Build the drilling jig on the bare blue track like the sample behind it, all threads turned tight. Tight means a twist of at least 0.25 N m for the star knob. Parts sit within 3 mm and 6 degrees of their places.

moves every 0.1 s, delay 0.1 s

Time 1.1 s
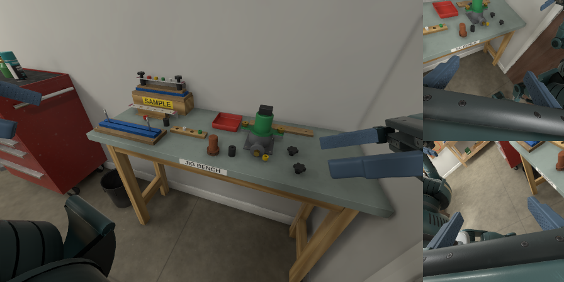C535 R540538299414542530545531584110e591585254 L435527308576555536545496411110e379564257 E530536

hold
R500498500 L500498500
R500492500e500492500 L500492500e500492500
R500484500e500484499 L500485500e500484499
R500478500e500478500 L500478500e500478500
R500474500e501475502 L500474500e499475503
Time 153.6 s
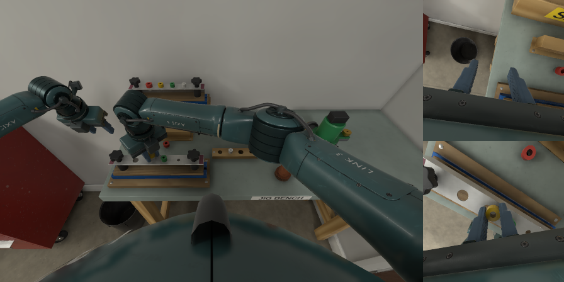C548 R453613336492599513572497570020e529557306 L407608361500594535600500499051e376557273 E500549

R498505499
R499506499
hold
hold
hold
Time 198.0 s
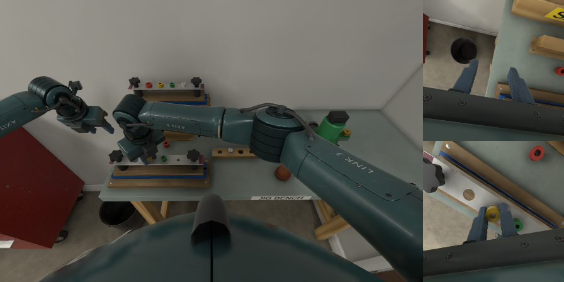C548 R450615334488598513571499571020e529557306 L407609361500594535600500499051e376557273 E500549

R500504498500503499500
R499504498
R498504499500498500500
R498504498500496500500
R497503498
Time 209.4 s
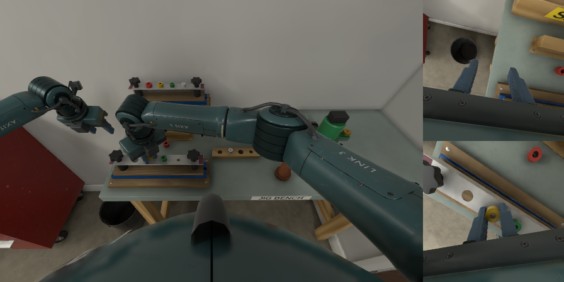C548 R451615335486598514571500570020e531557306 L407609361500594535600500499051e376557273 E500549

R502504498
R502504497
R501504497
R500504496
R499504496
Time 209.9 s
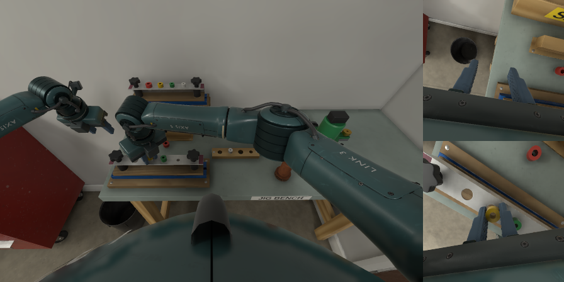C548 R451615334487598515571499570020e531557306 L407609361500594535600500499051e376557273 E500549

R498504496
R497504496
R496504496
R496503497
R497503499
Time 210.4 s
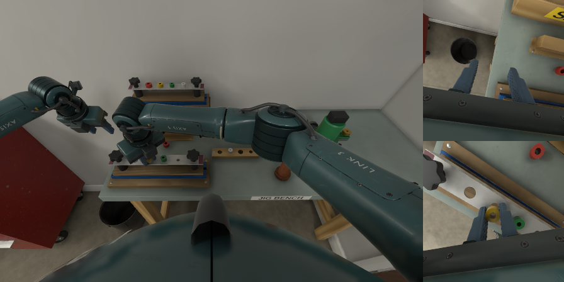C548 R450615333487598515571499570020e530557306 L407609361500594535600500499051e376557273 E500549

R497503501
hold
R498504502
R498504503
R498503503
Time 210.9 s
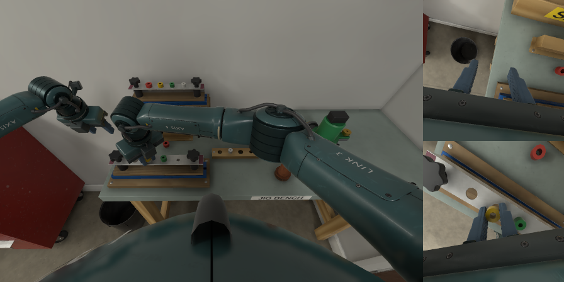C548 R449615333488598514571499570020e529557306 L407608361500594535600500499051e376557273 E500549

R498503504
R498504505
R499504505
R501503504
hold
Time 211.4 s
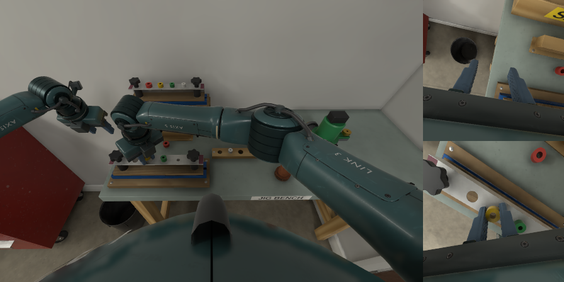C548 R449615334487598514571500570020e528556306 L407608361500594535600500499051e376557273 E500549

R502504503
R503504503
R503504504
R504504504
R504504503
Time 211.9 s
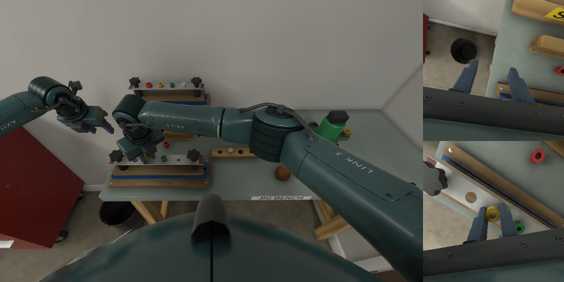C548 R449615335486598514571500570020e529556306 L407608361500594535600500499051e376557273 E500549

R504504503
hold
R504503502
R504504502
R504504502
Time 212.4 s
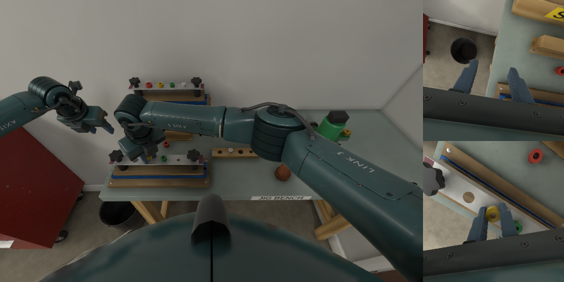C548 R450615335486598514571500570020e530556306 L407609361500594535600500499051e376557273 E500549

R504504501
R504504500
hold
R503504500
R503504499
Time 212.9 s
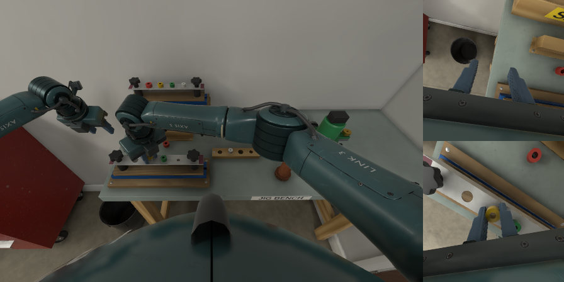C548 R451615335486598514571500570020e531557306 L407609361500594535600500499051e376557273 E500549

R503504498
R503504497
hold
R501504498
R500504497
R500504496
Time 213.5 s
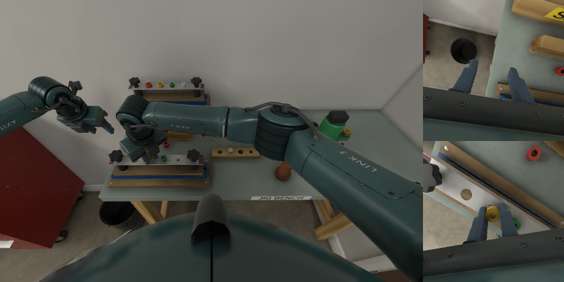C548 R451615334487598515571499570020e531557307 L407609361500594535600500499051e376557273 E500549

R499504496
R499504496
R498504496
R498504496
R497504496
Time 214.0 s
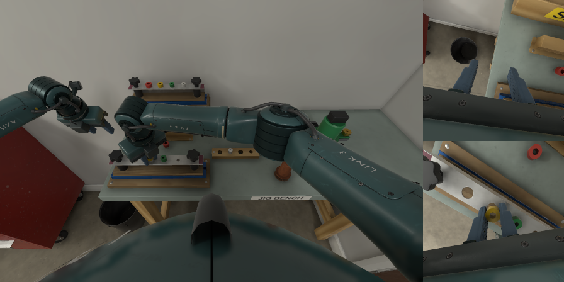C548 R451615333487598515571499570020e531557307 L407609361500594535600500499051e376557273 E500549

R496503497
hold
R498503499
R498503500
R498504501
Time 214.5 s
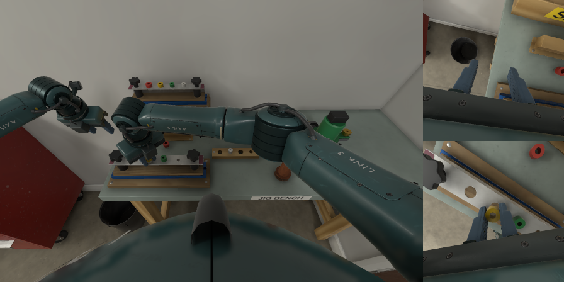C548 R450615333488598515571499570020e530557306 L407609361500594535600500499051e376557273 E500549

R498504501
R497504501
R497503502
hold
R498504502
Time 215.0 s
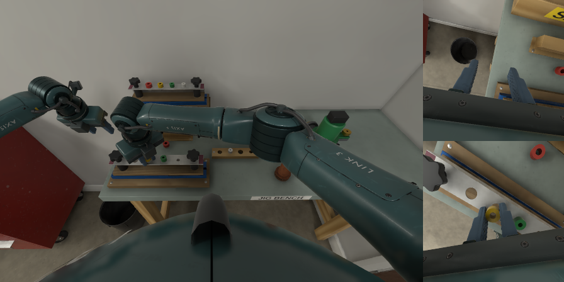C548 R450615333488598514571499570020e529556306 L407608361500594535600500499051e376557273 E500549

R498504502
R498503503
hold
R499504504
R499504504
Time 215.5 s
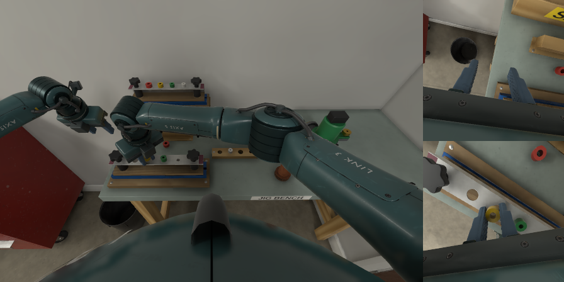C548 R449615333487598514571499570020e528556306 L407608361500594535600500499051e376557273 E500549

R500504504
R501503503
R501503503
R502504504
R502504505
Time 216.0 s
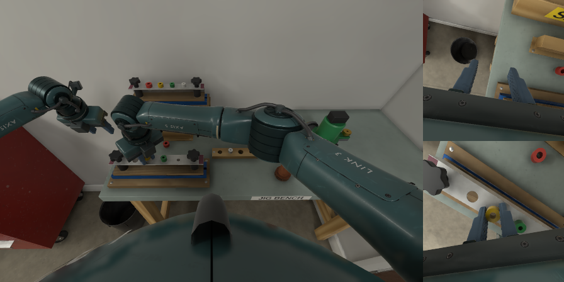C548 R449615334487598514571500570020e528556306 L407609361500594535600500499051e376557273 E500549

R503503504
R503504504
R503504503
R503504503
R504504503
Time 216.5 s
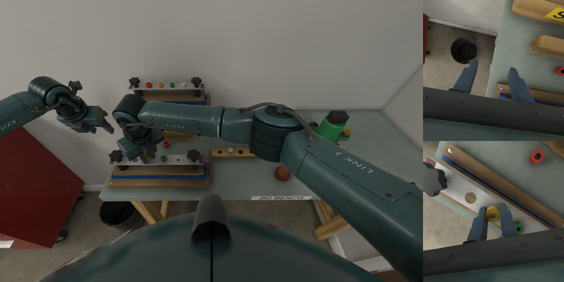C548 R449615335486598514571500570020e529556306 L407608361500594535600500499051e376557273 E500549

R504504502
R504504502
hold
R504504501
R504504501
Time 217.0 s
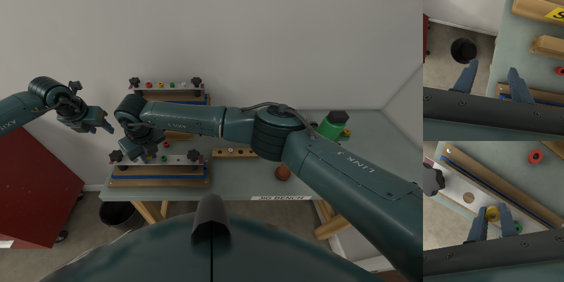C548 R450615335486598514571500570020e530556306 L407609361500594535600500499051e376557273 E500549

R504504500
R504504500
R504504500
R503504499
R503504499
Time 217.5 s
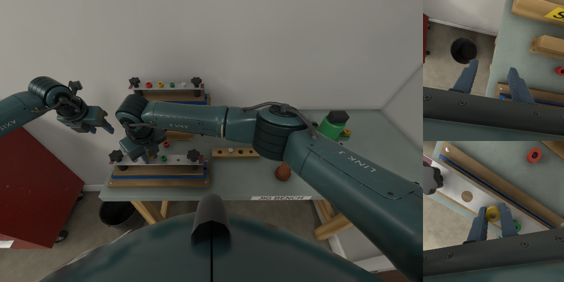C548 R451615335486598514571500570020e531556306 L407609361500594535600500499051e376557273 E500549

hold
R502504498
R502504497
R501504497
R501504497
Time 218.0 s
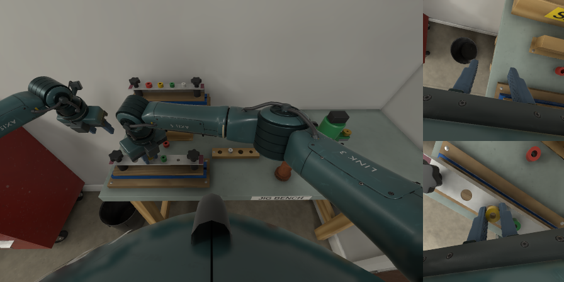C548 R451615334487598515571499570020e531557307 L407609361500594535600500499051e376557273 E500549

R500504496
R499504496
hold
R498504496
R498504496
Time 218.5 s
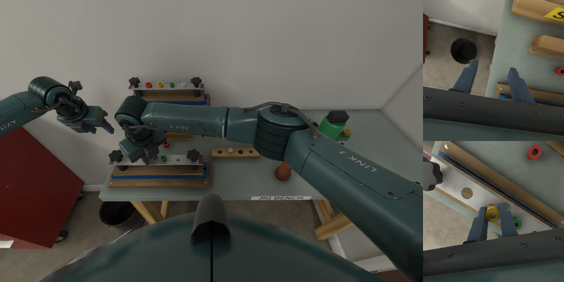C548 R451615334487598515571499570020e531556307 L407609361500594535600500499051e376557273 E500549

R497504496
R496504497
R496503498
R497503500
R498503501
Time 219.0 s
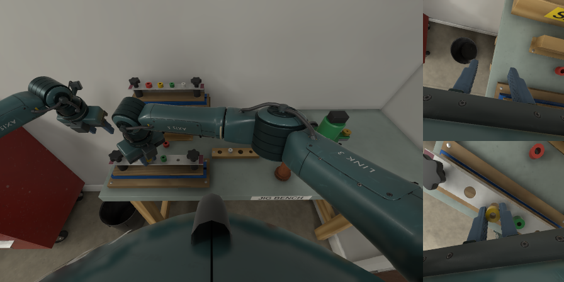C548 R450615333488598515571499570020e530556306 L407608361500594535600500499051e376557273 E500549

R498504502
R498503503
R499504504
R499504504
R500504505
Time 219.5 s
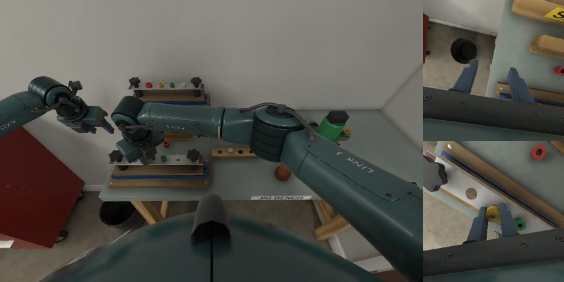C548 R450615333487598514571499570020e529556306 L407608361500594535600500499051e376557273 E500549

R501504506
R503504505
R503504504501502499500
R503503502
R503504501500500499500
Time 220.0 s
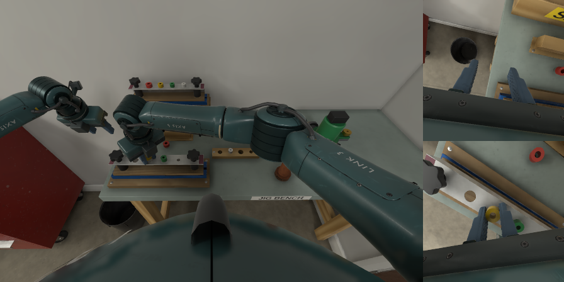C548 R450615334487598514572500570020e529556306 L407609361500594535600500499051e376557273 E500549

R503504501500497500500
hold
R503504500500501499500
R503504499500503499500
R502504499500503499500
